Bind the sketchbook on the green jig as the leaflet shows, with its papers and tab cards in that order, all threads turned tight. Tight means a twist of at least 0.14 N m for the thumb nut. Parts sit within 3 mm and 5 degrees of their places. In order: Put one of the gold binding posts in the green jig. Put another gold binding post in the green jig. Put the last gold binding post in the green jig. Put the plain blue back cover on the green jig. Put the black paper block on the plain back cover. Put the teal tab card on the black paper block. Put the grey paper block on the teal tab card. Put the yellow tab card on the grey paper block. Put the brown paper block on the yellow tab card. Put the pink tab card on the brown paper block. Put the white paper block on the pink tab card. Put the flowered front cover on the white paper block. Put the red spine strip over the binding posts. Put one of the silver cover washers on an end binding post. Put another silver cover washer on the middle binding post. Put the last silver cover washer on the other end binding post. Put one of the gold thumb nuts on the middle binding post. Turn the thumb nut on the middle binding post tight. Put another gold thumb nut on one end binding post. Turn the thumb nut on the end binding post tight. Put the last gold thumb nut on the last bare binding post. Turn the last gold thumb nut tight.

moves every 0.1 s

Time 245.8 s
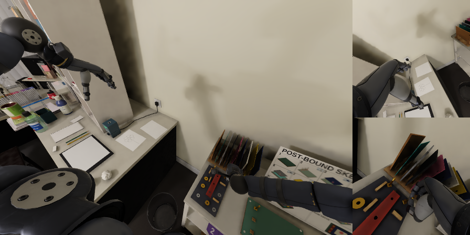C540 R574673330504600508543491590000t518537606i520553608m507544566r491540559l479540554e608574265 L422556361500600500452500412096t515512623i521394624m504394625r487393622l472396602e373535276

R501477499500503500500
R501472496500507500500
R505475486500510500500m500500499r499502499l500501499
R510482473500514501500
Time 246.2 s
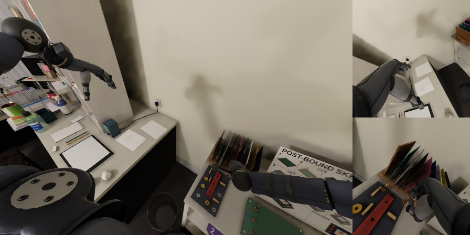C540 R575663327505600508551491586000t518537606i520553608m507545565r490541558l478541552e611567263 L422556361500600500452500412096t515512623i521394624m504394625r487393622l472396602e374535276

R516491459500520501500
R519498448500524500500e514503482
R521501443499528500500e514506480
R521501442499530500500
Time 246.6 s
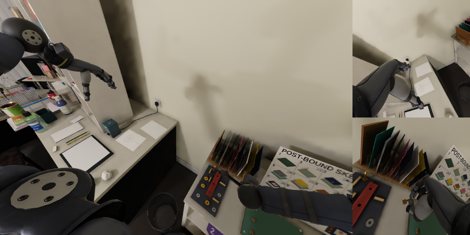C540 R583661306506600506577492563000t518537606i520553608m507544564r490542557l478542552e617569255 L422556361500600500452500412096t515512623i521394624m504394625r487393622l472396602e373535276

R521501442499529499500
R520504445499527499500
R515516459500522500500
R509528475500517500500
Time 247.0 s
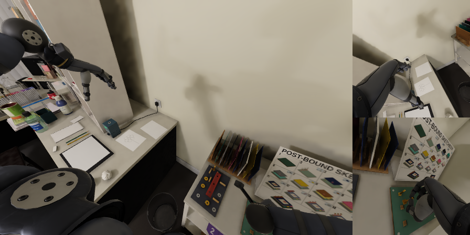C540 R591663284508600503596491528000t518537606i520553608m507544564r490542557l478542552e622575245 L422556361500600500452500412096t515512623i521394624m504394625r487393622l472396602e373535276

R504528489499511500500
R501521498499506500500
R500511500
hold
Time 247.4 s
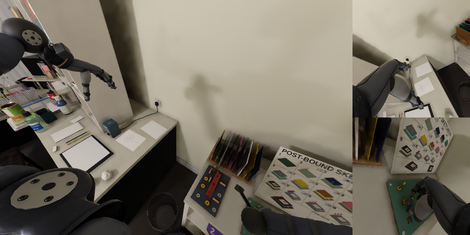C540 R592673281508600502598491517000t518537606i520553608m507544564r490543557l478542552e620581245 L422556361500600500452500412096t515512623i521394624m504394625r487393622l472396602e374535275

hold
hold
R500501501499501499500
R500502501499503499500
